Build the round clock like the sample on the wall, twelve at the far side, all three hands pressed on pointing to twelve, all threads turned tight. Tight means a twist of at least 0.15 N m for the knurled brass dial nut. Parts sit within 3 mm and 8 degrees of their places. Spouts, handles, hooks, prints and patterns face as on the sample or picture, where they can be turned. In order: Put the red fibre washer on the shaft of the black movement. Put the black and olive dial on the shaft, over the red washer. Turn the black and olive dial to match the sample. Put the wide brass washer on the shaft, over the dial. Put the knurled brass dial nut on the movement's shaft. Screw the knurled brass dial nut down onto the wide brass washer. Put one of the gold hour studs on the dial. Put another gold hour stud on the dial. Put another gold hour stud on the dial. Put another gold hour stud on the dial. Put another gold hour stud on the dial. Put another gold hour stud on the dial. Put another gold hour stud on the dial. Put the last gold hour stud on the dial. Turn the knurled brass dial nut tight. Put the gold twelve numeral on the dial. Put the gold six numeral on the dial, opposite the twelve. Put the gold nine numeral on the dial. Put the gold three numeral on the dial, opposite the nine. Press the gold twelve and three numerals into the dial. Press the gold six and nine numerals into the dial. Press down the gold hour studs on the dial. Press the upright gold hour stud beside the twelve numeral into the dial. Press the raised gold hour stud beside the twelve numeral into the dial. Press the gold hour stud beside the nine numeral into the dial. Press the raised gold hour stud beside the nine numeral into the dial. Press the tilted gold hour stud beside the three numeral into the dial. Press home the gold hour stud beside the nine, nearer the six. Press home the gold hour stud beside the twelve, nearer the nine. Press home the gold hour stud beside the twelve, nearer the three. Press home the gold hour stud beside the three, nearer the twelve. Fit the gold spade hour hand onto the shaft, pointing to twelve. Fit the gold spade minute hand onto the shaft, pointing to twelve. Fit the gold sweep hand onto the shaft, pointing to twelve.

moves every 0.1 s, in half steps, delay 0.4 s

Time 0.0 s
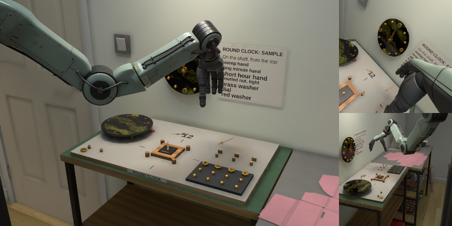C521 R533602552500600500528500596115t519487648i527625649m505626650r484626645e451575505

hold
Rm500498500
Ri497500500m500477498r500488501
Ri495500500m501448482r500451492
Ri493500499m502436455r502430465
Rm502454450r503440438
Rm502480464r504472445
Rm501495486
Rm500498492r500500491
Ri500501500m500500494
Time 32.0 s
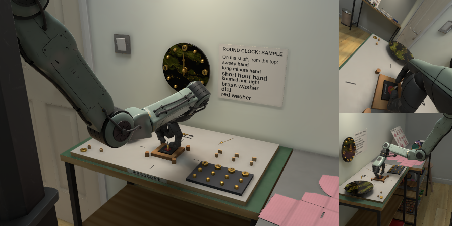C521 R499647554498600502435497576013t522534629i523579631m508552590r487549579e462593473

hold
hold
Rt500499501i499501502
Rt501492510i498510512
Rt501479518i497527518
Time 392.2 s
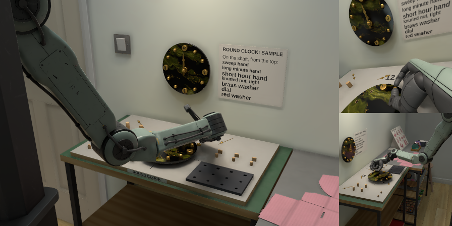C521 R518648565442568545561500579001t522540629i525566631m508554576r486551567e465602465

R497496498496532495500
R497496498496534495500
R497496498493534496500
R497496498493534496500
R497496498493534496500
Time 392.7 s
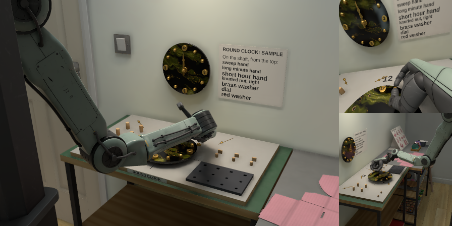C521 R518647565454571553576500565001t522540629i525566631m508554576r486551567e454607460

R496498500493534496500
R497498501495534497500
R497500501494534499500
R496500500492534498500
R497500498492534498500
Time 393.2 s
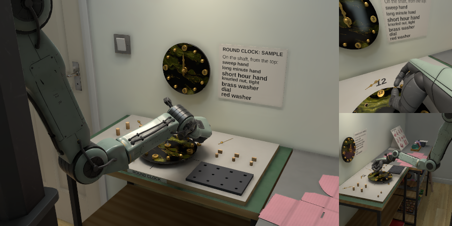C521 R518647565475576560593500538001t522540629i525566631m508554576r486551567e444610455

R498500499496534500500
R497502501497534501500
R497504501497534501500
R497502501497534501500
R497502501498534499500
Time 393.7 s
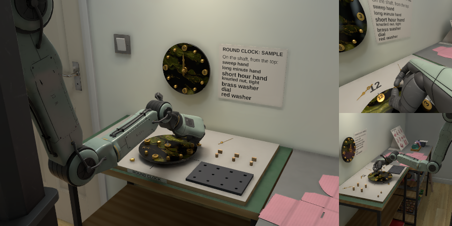C521 R518647565496580560600500506001t522540629i525566631m508554576r486551567e439610456

R497504501500534500500
R497504501500534500500
R497504501500532500500
R497504501500526500500
R497504501499520502500
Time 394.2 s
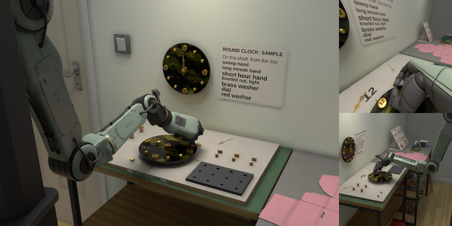C521 R518647564517581556596500471001t522540629i525566631m508554576r486551567e439609461

R497500501499512502500
hold
hold
hold
R502504501501498498500
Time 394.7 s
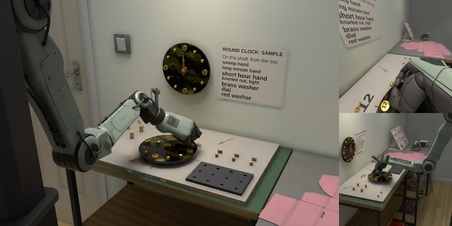C521 R518648564529581552587500451001t522540629i525566631m508554576r486551567e440608468

R502508501504498498500
R502508501
R501506498
R500504500
R500504500
R500504500
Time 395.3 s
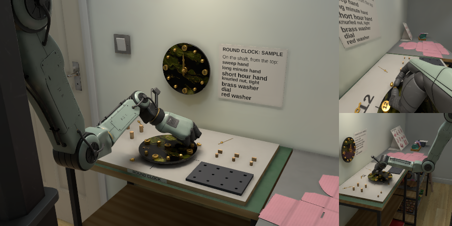C521 R518649565529580553587500451001t522540629i525566631m508554576r486551567e439608467

hold
R498506499
hold
hold
hold
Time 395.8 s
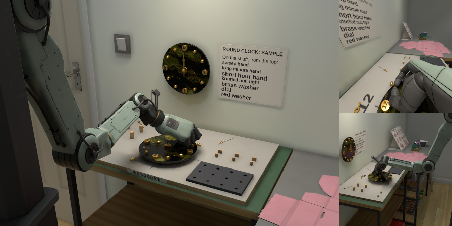C521 R518650564529580553587500451001t523540629i525566631m508554576r486551567e439608467

R499504497
hold
R499504497
hold
R497504498
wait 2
R500502500
hold
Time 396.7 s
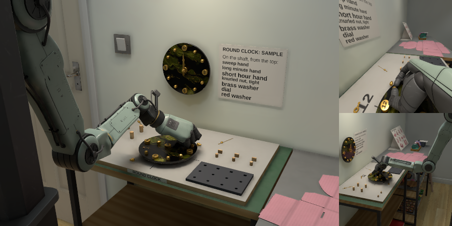C521 R518650564529580553587500451000t523541629i525566631m508554576r486551567e439608467

hold
R500502500491500504500
R502502501482500510500
R501500503475502515500
R502500504469502517500
R502500504467500517500
R502498504467500517500
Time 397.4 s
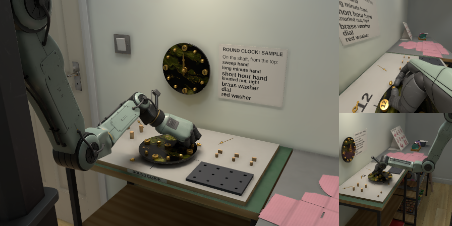C521 R518650564525585546587500451000t523541629i525566630m508554576r486551567e440607469

R502500504468500519500
R502500504468500519500
R502500504469500517500
R502500504472500516500
R502500504476500514500t500505498i500497499
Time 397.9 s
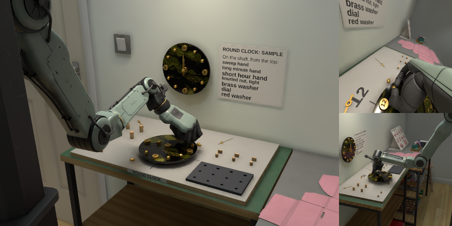C521 R518650563512597520587500451000t523541629i525566630m508554576r486551567e447599484

R501502503482498510500
Rt500506498
R500502500497500501500
hold
hold
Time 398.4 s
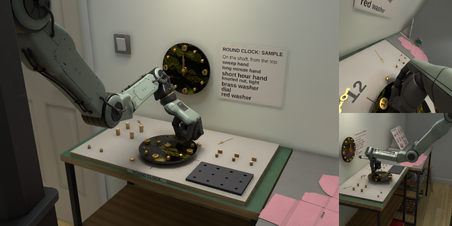C521 R518650563498600496587500451000t522541629i525566630m508554576r486551567e454589498

R502502501493492505500
R502502504483484509500
R502500504478478510500
R502500504478474510500t501504498
R502502504477472507500m500500501r500500501
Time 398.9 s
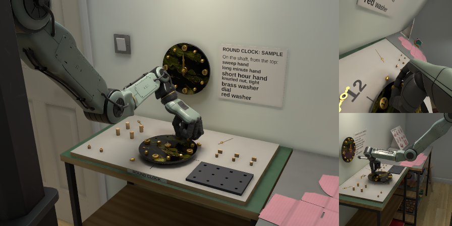C521 R518650563497600493588500453000t522542629i525566631m508554576r486551567e455588499

R501500505475472506500t501503498m500499502r500500502
R501500505476472505500
R501502505479474504500t500502499i500498499m500499502r500499502
R501502503485474503500m500500503r500499502
R500502500490472501500m500500503r500499503
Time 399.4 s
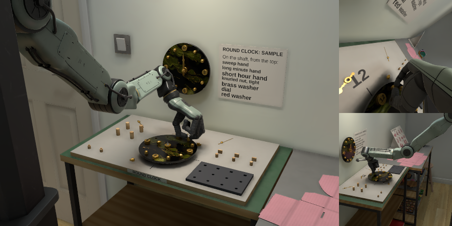C521 R518649563493595469597499476000t522542628i525566631m508554577r486551568e457581506

R499502497496472500500t500503499i500497499
R499502497498474499500r500500501
R499504497503476499500i501496499m500500499r500500499
R498504499504482500500t501504498i501496498m500500497r500501497
R499504497503490499500
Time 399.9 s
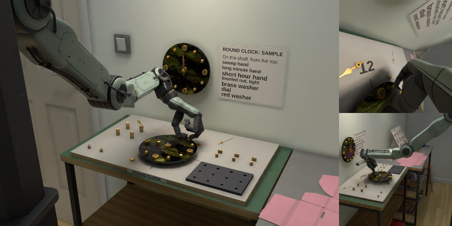C521 R518649563501590456600500501000t522542628i525566631m508553581r486550572e455583505

Rt500504498m500501497r500501497
hold
hold
Rt500502499i500498499
Rt501500500i500499500m500499501r500500501
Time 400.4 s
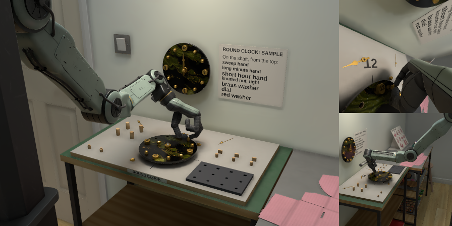C521 R519649563507590458599499515000t522542628i525566631m508553578r486551569e452589499

Rt500499500i500501500
hold
Rt500498500i500502500
Rt500498500i500502500
Rt500495500i499506500m500500501
Ri499508500m500499506r500498505
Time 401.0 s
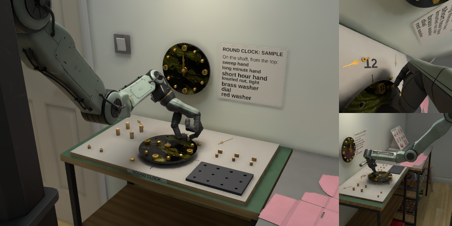C521 R519650562507590458599499515000t522541628i525567631m508553577r486551569e452589499

Rt500498501i499506500m500500507r500499506
Rt500501501i500502500m500500507r500499507
Rm500500506r500499506
Ri500499500
R499498502m500500503r500499503
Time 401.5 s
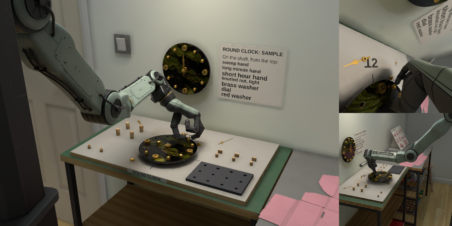C521 R519650562507590458599499515009t522536628i524576631m508552584r486550574e452589499

hold
hold
hold
R500500500503492502500
R502500501505484503500
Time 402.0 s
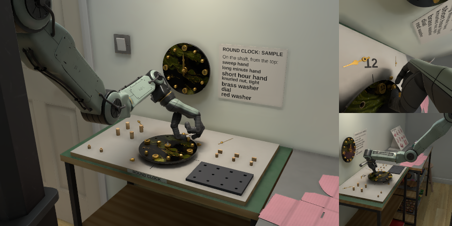C521 R519650563507591458599499515007t522538629i524575631m508552589r487548580e452589499

R501500498508476502500
R500498500511468502500
R500498500510464503500
R502498501511464504500
R499500502511466504500
R500500500510466506500
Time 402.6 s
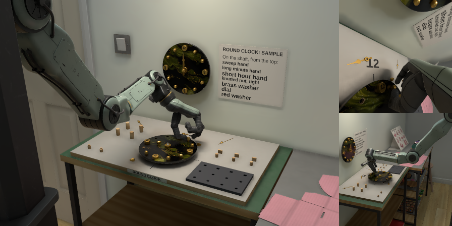C521 R519650563512593465595500533007t522538629i524575631m508552589r487548580e450595491

R499500502509466508500
R499500502509466508500
R500500500509466508500
R502498501509466508500
R500500500508464510500
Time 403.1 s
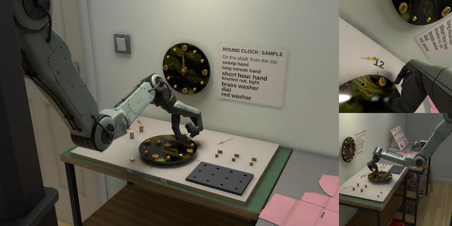C521 R519649564517596478580500559007t522538629i524575631m508552589r487548580e448602479

R500500500508464510500
R500502500506466510500
R500502500506466510500
R502500501505466512500
R503500499505466512500
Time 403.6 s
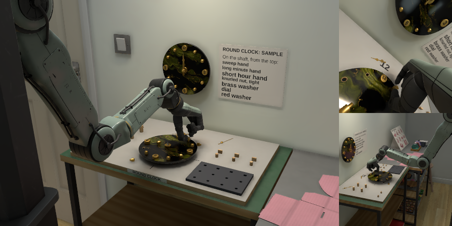C521 R519649565514599492553500585007t522538629i524575631m508552589r487548580e450604472

R503502499505464512500
R501502498503466511500
R500502500501474510500
R501500503500480507500
R500500500500490504500
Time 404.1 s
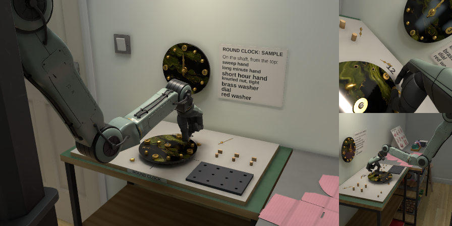C521 R519650565507600499526500596007t522538629i524575631m508552589r487548580e457603471

hold
hold
R500500500500500500500
Ri500498500
Rt500504500i500495500
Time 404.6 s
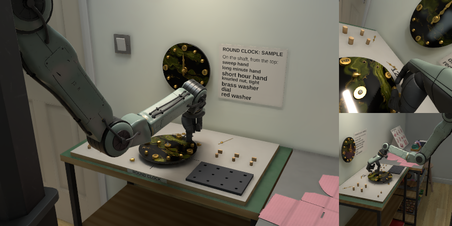C521 R519650566500600500508500600007t522538629i524575631m508552589r487548580e461600473

hold
Rt500504500i501495500
Rt500498500i501495500
Ri501495500
R500502500i500495500
Rt500502499i500499499
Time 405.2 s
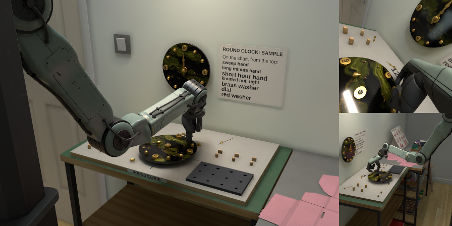C521 R519650566500600500508500600002t522541629i524571631m508552589r487548580e461600473

Rt500505499i500497498m500500499r500500498
Rt501507497i501495496m500500496r500500496
Rt501507497i501493496
Rm500500496r500500496
Rm500500496r500500497
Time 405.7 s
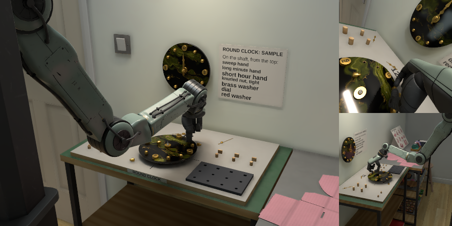C521 R519650566500600500508500600000t522540628i525566631m508552589r487548580e461600474

Rt501505499i501495498m500500496r500500497
R499500497t501504499i501496498m500500496r500501497
Rm500500496r500501497
R499502497m500501497
R498504496t500504498i501495497r500501498
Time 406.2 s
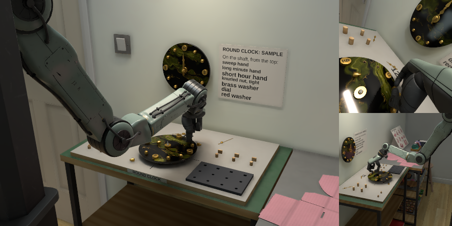C521 R519650566500600500508500600000t522541628i525567631m508552583r487548574e461600473

Rt500505498i501494497m500501498r500501498
R498506499i501493496r500501498
Rt501506498i501492496r500501498
Ri501491495m500500499
Rt501507497r500501499
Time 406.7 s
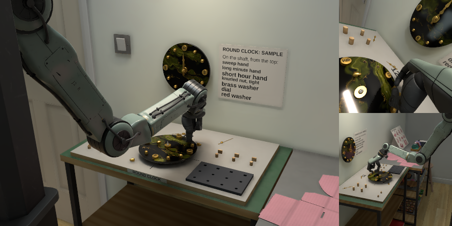C521 R519650565500600500508500600000t522542628i525567631m508554578r486550569e461600473

hold
hold
R499506497
R498508496
R498508496500508500500
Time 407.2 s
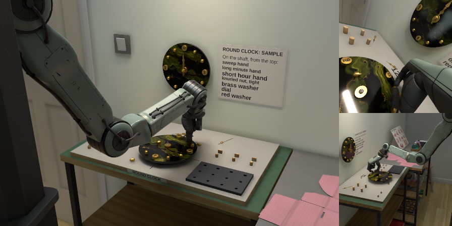C521 R519650565500600501508499600000t522542628i524567631m508554576r486552567e461600473

R499508495500516500500
R498508496500526500500
R498508496500534500500
R498508496500536500500
R498508496499536502500
R498508496499538502500
R498506496498538499500
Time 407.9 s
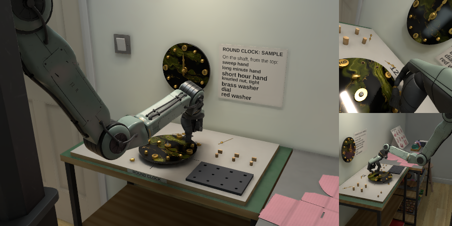C521 R519651565500600501526499597000t520542628i524567631m508554576r486552567e457602471

R498506496498538499500
R498506496500538500500
R498506496500536500500
R498506496500536500500
R497506498498534499500
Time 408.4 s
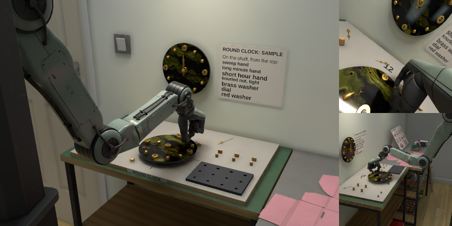C521 R519651565500600500554500584000t520542628i524567631m508554576r486552567e452604470

R497506498498528499500
R497506498500516500500
R497506498500506500500t504507498
hold
hold
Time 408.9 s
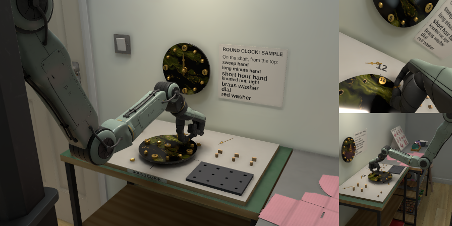C521 R519651564500600500578499562000t520541628i524567631m508554576r486552567e449605471

R498506499499492502500
R497508501500484500500
R497508501500474500500
R497508501500468500500
R497510501500464500500
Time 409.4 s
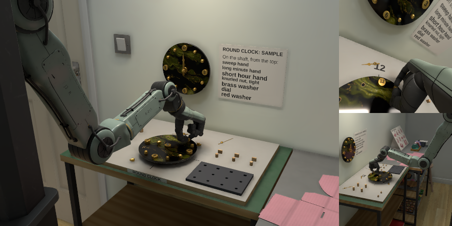C521 R519651564500600501581499559000t521541628i524567631m508554576r486552567e449605471

R497510501500462500500
R497510501497462501500
R497512501499464502500
R497512501500462500500
R497512501500462500500
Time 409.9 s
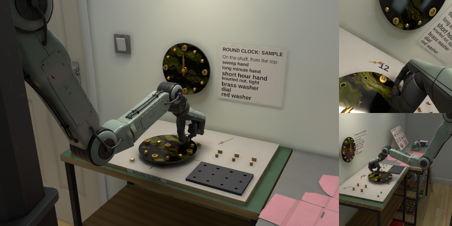C521 R519651564501600501561499579000t523541629i525567631m508554576r486552567e452605470

R497512501499462502500
R498510499499464502500
R498510499500466500500
R498510499500472500500
R498510499499484502500
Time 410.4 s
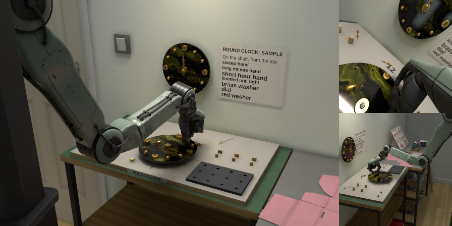C521 R518651565500600501527499596000t524541629i525567630m508554576r486552567e457603471

hold
hold
R500512500500506500500
R500512500500516500500
R501512498500526500500t499508496i501493497
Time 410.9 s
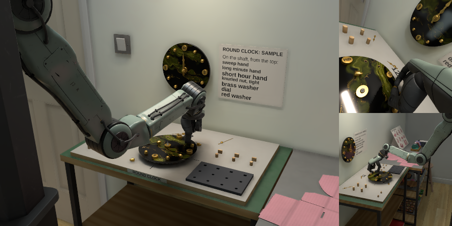C521 R518651565500600501508499600000t524541629i525567630m508554576r486552567e461601473

R501514498498532499500
R501514498498536499500
R501512498500538500500
R501512498500538500500
R502512497499538502500
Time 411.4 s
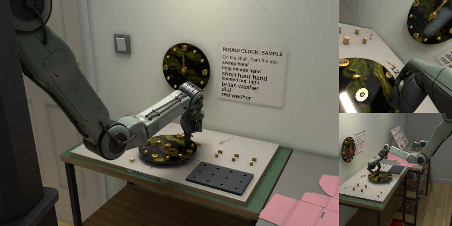C521 R518651565500600501522499598001t523540629i525567630m508554576r486552567e457602471

R502510497499538502500
R499510497498536499500
R499510497498536499500
R499510497500538500500
R498510499500538500500
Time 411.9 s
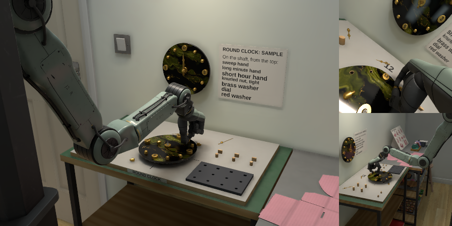C521 R519652564500600501554499584000t521541628i525567630m508554576r486552567e452604470

R497508498498538499500
R497508501498538499500
R497508501499536502500
R497508501499530502500
R498508499498524499500
